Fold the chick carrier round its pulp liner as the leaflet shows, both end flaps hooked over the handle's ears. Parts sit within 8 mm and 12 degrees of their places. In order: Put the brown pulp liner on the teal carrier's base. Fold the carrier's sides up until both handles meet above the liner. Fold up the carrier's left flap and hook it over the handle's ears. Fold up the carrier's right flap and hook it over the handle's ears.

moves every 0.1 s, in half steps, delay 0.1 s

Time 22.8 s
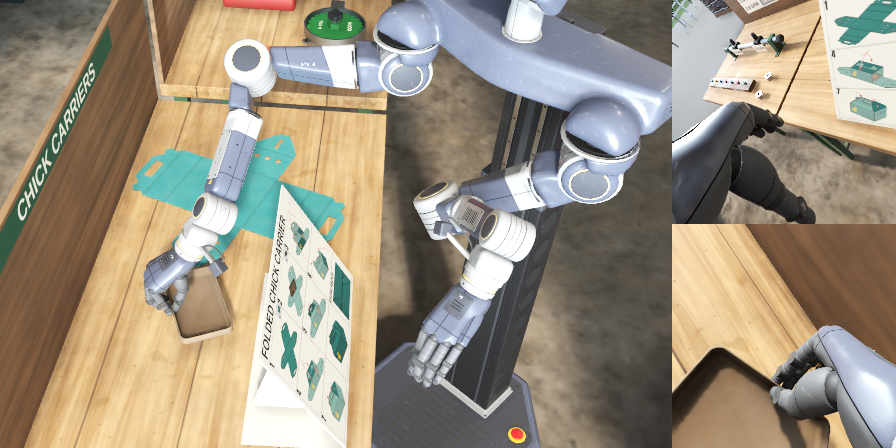C544 R424815521500600500408500461000t515537624i521551626m504551624r487549621l473549609e464723598 L548771463500600500572500570096t515512623i521394624m504394625r487393622l472396602e558763540

hold
hold
B498499499
R503500501 B494494496
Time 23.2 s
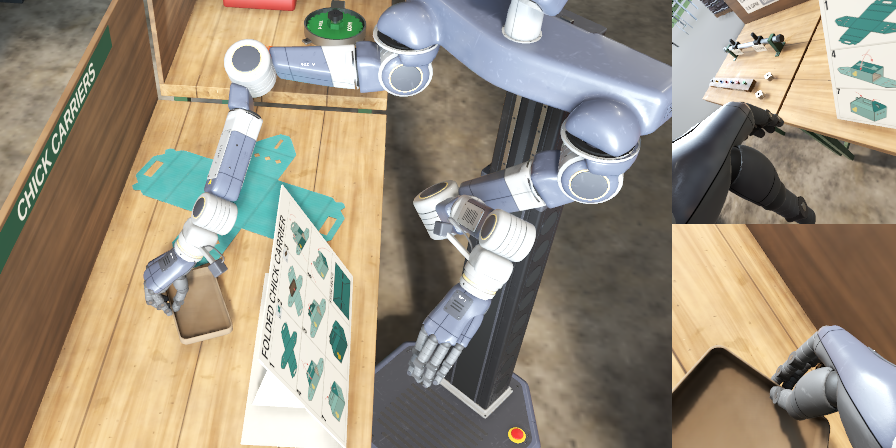C544 R424815521500600500408500461000t515537624i521551626m504551624r487549621l473549609e464723598 L548771463500600500572500570096t515512623i521394624m504394625r487393622l472396602e558762540

B487488491
B479482487
B472477483
B466471479
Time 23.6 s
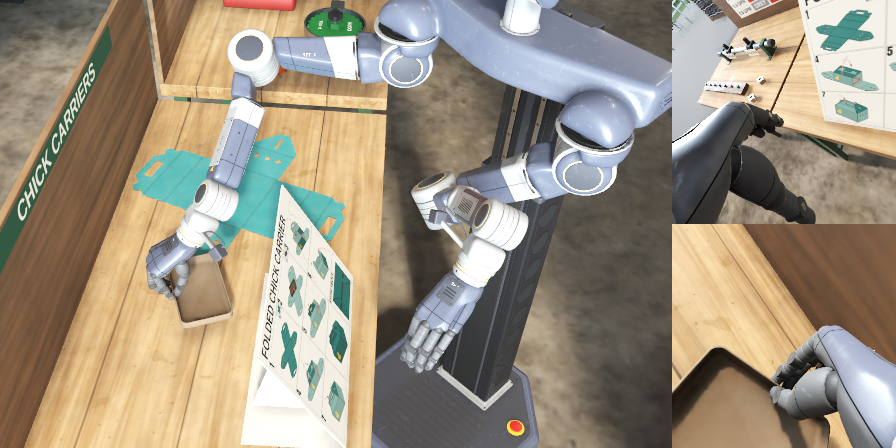C544 R423815535500600500407500464000t515537624i521551626m504551624r487549621l473549609e465723608 L545771472500600500574500568096t515512623i521394624m504394625r487393622l472396602e557762548

B461467475
B457464472
B454461470
B451459469
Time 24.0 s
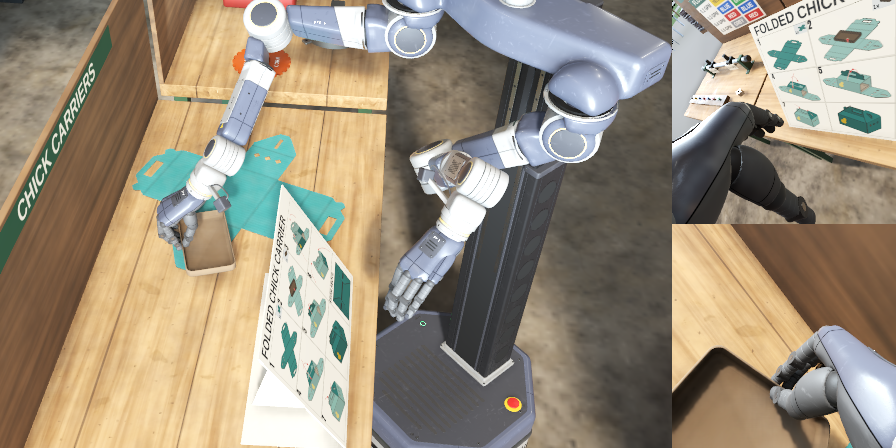C544 R424815572500600500404500472000t515537624i521551626m504551624r487549621l473549609e471723639 L540771500500600500579500561096t515512623i521394624m504394625r487393622l472396602e558762572

B449458468
B448457467
B448457467
B450458468
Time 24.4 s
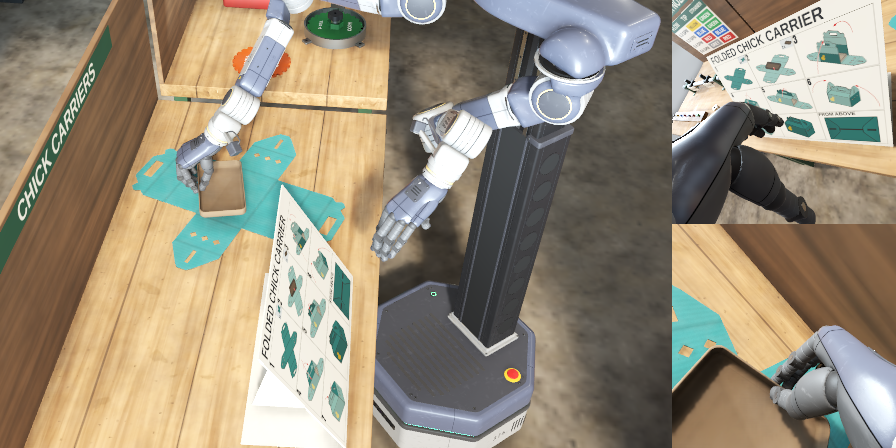C544 R429815618500600500402500481000t515537624i521551626m504551624r487549621l473549609e482723680 L537771535500600500585500553096t515512623i521394624m504394625r487393622l472396602e562763604

B452460470
B456463472
B460467474
B465471477
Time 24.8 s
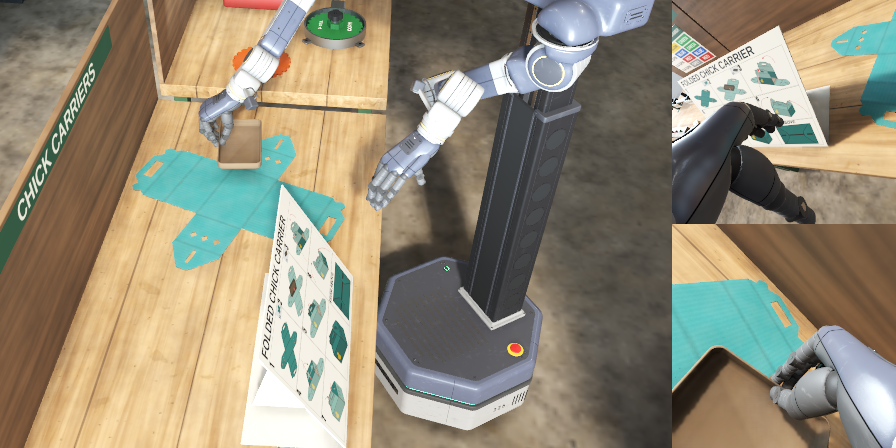C544 R437815660500600500400500490000t515537624i521551626m504551624r487549621l473549609e496724717 L537771567500600500589500545096t515512623i521394624m504394625r487393622l472396602e569763634

B471475481
B477480486
B484486490
B491492494
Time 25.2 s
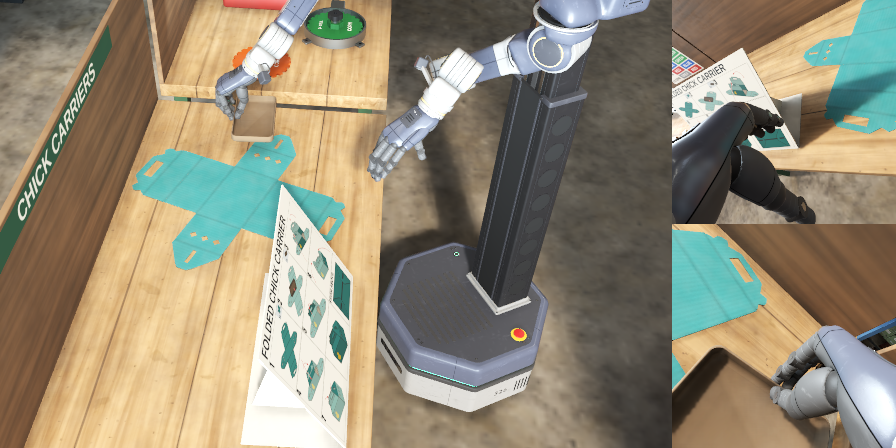C544 R444815684500600500400500496000t515537624i521551626m504551624r487549621l473549609e507724740 L539770586500600500591500540096t515512623i521394624m504394625r487393622l472396602e575763653

Rt501512496m500498499
hold
hold
hold
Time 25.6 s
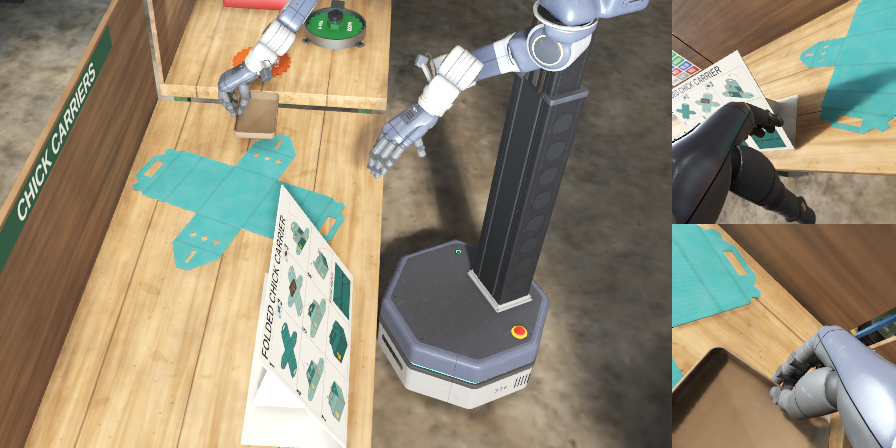C544 R444815686500600500400500496000t515537624i521551626m504551624r487549621l473549609e509724744 L539771587500600500592500540096t515512623i521394624m504394625r487393622l472396602e576763656

hold
hold
hold
hold
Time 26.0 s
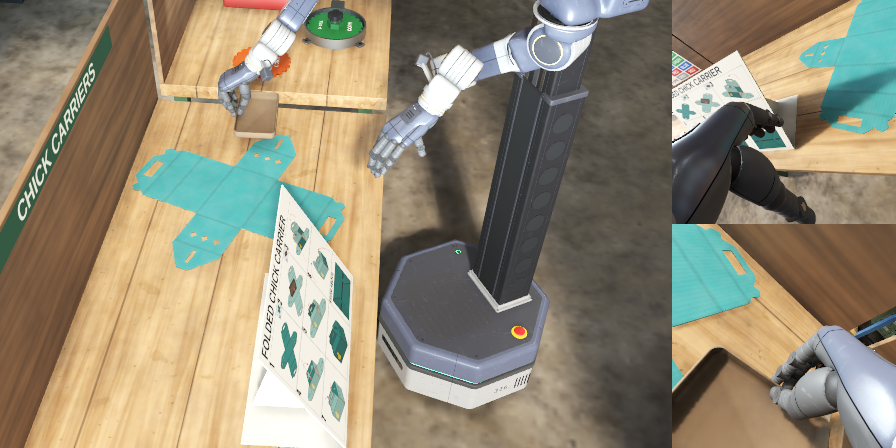C544 R444815686500600500400500497000t515537624i521551626m504551624r487549621l473549609e509723744 L539771587500600500592500540096t515512623i521394624m504394625r487393622l472396602e576762656

Li500499500
Lt500505498i500493497m500497498r500499500
Lt500513493i500485492m500489494r500493496l500497498
Lt501519488i500480487m500483489r500487492l499491494
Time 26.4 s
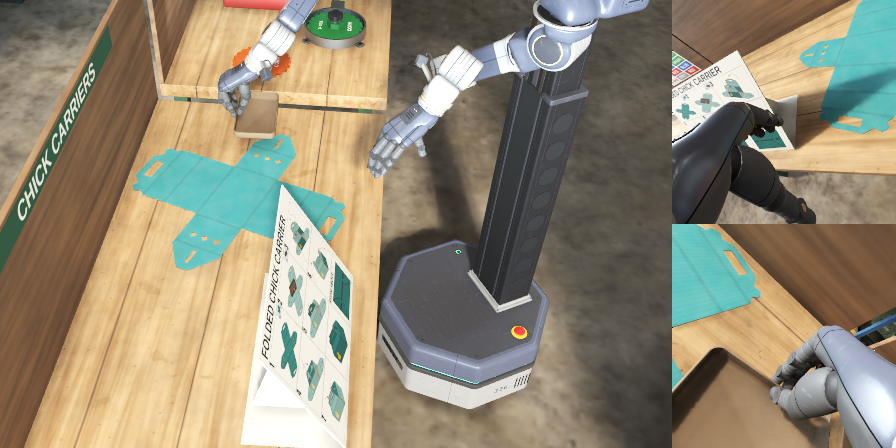C544 R444815686500600500400500497000t515537624i521551626m504551624r487549621l473549609e509723744 L539771587500600500592500540096t515514622i521392623m504392624r487392621l472396602e576762656

Lt501519487i500481486m500483488r500484489l498483486
Lt499513489r500484488l498482483
Lt499506494i500494493m500491493
Lt499502497r500493494
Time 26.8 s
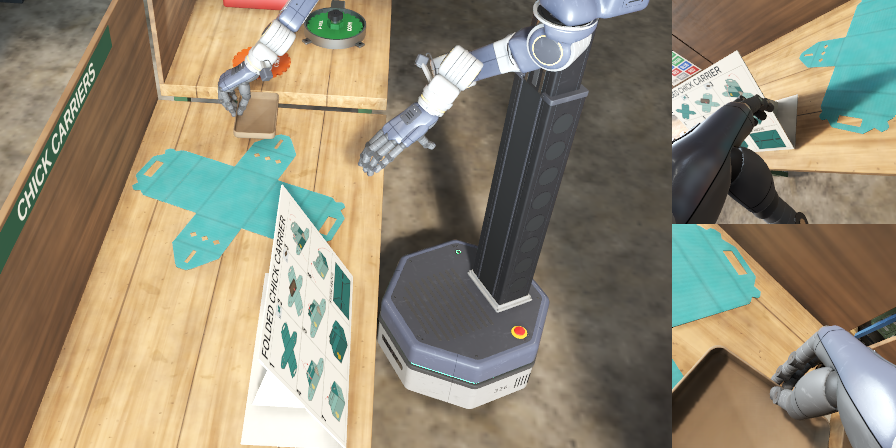C544 R444815686500600500400500497000t515537624i521551626m504551624r487549621l473549609e509723744 L539771587500600500592500540096t515535608i521372609m504374612r487374609l470378587e576762656

hold
Lr500498498l500499499
L496498500498502501500
L484494498497504503500
